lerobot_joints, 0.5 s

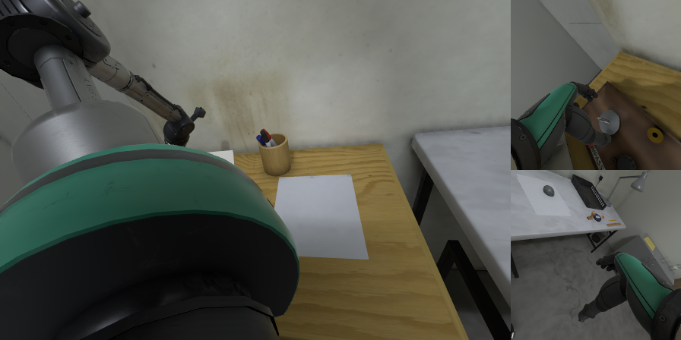R joints 52 121 -19 133 104 -58 33, 409 -331 265, 0 0 -100, 100 0 0, 96, tips 15 -12 123, 21 106 124, 4 106 125, -13 107 122, -28 104 102. L joints 29 129 -85 92 93 -43 112, 69 777 51, 0 0 -100, 67 -75 0, 81, tips 15 1 124, 24 -95 126, 6 -95 125, -10 -40 66, -21 -39 60. Torso joints 174. Base. Head 67 32. Camera 129 82 462, 20 78 -59, 90 -39 -20
{"right_j1.pos": 51.7, "right_j2.pos": 121.2, "right_j3.pos": -19.1, "right_j4.pos": 133.4, "right_j5.pos": 104.4, "right_j6.pos": -57.9, "right_j7.pos": 33.2, "right_grip.pos": 100, "right_thumb_x.pos": 14.9, "right_thumb_y.pos": -12.0, "right_thumb_z.pos": 123.1, "right_index_x.pos": 21.1, "right_index_y.pos": 105.6, "right_index_z.pos": 124.2, "right_middle_x.pos": 3.9, "right_middle_y.pos": 106.3, "right_middle_z.pos": 125.3, "right_ring_x.pos": -12.6, "right_ring_y.pos": 106.7, "right_ring_z.pos": 121.6, "right_little_x.pos": -28.2, "right_little_y.pos": 104.3, "right_little_z.pos": 102.2, "left_j1.pos": 29.2, "left_j2.pos": 128.8, "left_j3.pos": -84.7, "left_j4.pos": 91.6, "left_j5.pos": 92.9, "left_j6.pos": -43.0, "left_j7.pos": 111.7, "left_grip.pos": 84, "left_thumb_x.pos": 15.2, "left_thumb_y.pos": 0.8, "left_thumb_z.pos": 124.2, "left_index_x.pos": 23.8, "left_index_y.pos": -95.0, "left_index_z.pos": 125.8, "left_middle_x.pos": 5.9, "left_middle_y.pos": -94.8, "left_middle_z.pos": 125.3, "left_ring_x.pos": -9.9, "left_ring_y.pos": -40.1, "left_ring_z.pos": 66.0, "left_little_x.pos": -21.3, "left_little_y.pos": -39.0, "left_little_z.pos": 59.8, "t1.pos": 173.5, "forward.pos": 0.0, "left.pos": 0.0, "turn_left.pos": 0.0, "pan.pos": 67.3, "tilt.pos": 32.1}

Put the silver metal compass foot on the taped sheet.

{"right_j1.pos": 51.7, "right_j2.pos": 121.2, "right_j3.pos": -19.1, "right_j4.pos": 133.4, "right_j5.pos": 104.4, "right_j6.pos": -57.9, "right_j7.pos": 33.2, "right_grip.pos": 100, "right_thumb_x.pos": 14.9, "right_thumb_y.pos": -12.0, "right_thumb_z.pos": 123.1, "right_index_x.pos": 21.1, "right_index_y.pos": 105.6, "right_index_z.pos": 124.3, "right_middle_x.pos": 3.9, "right_middle_y.pos": 106.3, "right_middle_z.pos": 125.3, "right_ring_x.pos": -12.6, "right_ring_y.pos": 106.7, "right_ring_z.pos": 121.6, "right_little_x.pos": -28.2, "right_little_y.pos": 104.3, "right_little_z.pos": 102.2, "left_j1.pos": 27.2, "left_j2.pos": 123.9, "left_j3.pos": -85.9, "left_j4.pos": 91.4, "left_j5.pos": 88.2, "left_j6.pos": -40.2, "left_j7.pos": 118.9, "left_grip.pos": 65, "left_thumb_x.pos": 15.3, "left_thumb_y.pos": -9.7, "left_thumb_z.pos": 124.2, "left_index_x.pos": 23.7, "left_index_y.pos": -89.0, "left_index_z.pos": 125.8, "left_middle_x.pos": 5.8, "left_middle_y.pos": -84.7, "left_middle_z.pos": 125.3, "left_ring_x.pos": -10.2, "left_ring_y.pos": -40.1, "left_ring_z.pos": 66.6, "left_little_x.pos": -20.5, "left_little_y.pos": -39.1, "left_little_z.pos": 59.8, "t1.pos": 173.5, "forward.pos": 0.0, "left.pos": 0.0, "turn_left.pos": 0.0, "pan.pos": 67.3, "tilt.pos": 32.1}
